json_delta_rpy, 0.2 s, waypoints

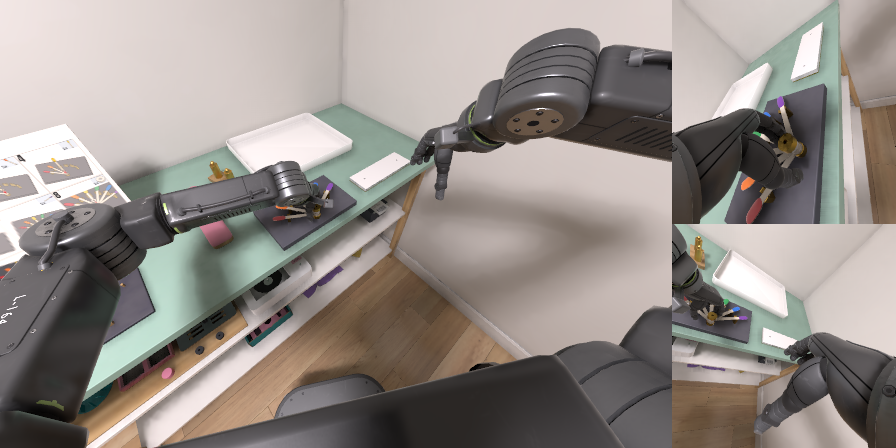R 422 -238 1073, 0 0 -100, 100 0 0, 81, tips 13 -10 103, 18 89 104, 3 90 105, -11 90 102, -24 88 86. L 556 -28 878, 0 0 -100, -94 34 0, 41, tips 13 -14 105, 18 -71 106, 5 -64 105, -8 -34 56, -18 -33 50. Base. Camera 131 -13 1334, 62 -12 -77, -18 -98 0

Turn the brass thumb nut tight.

{"right": {"position": {"x": -1.5, "y": -0.8, "z": 0.5}, "rotation": {"roll": 0.1, "pitch": -0.1, "yaw": 0.0}}, "left": {"position": {"x": -9.5, "y": -24.7, "z": 0.2}, "rotation": {"roll": 0.0, "pitch": 0.1, "yaw": -0.5}, "grip": 0.46, "thumb": {"thumb_x": 0.0, "thumb_y": 0.1, "thumb_z": 0.0}, "index": {"index_x": 2.0, "index_y": 9.0, "index_z": -1.0}, "middle": {"middle_x": 0.4, "middle_y": 0.3, "middle_z": -0.1}, "ring": {"ring_x": -0.1, "ring_y": 0.1, "ring_z": -0.8}, "little": {"little_x": 0.2, "little_y": 0.0, "little_z": 0.1}}, "base": {"forward": 0.1, "left": 0.0, "turn_left": 0.0}}
